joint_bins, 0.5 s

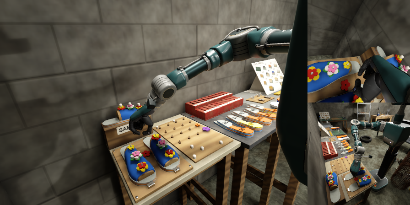R joints 95 14 -112 95 64 -39 48, 532 145 113, 1 0 -100, 66 75 0, 2, tips 17 34 107, 19 58 108, 7 44 74, -10 40 66, -22 39 60. Torso joints 724. Base. Camera 39 289 419, 87 -38 -32, -43 -90 -10

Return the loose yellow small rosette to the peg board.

124 109 137 123 109 101 174 57 128 119 128 127 138 127 128 128 128 128 128 128 128 128 128 128 128 128 128
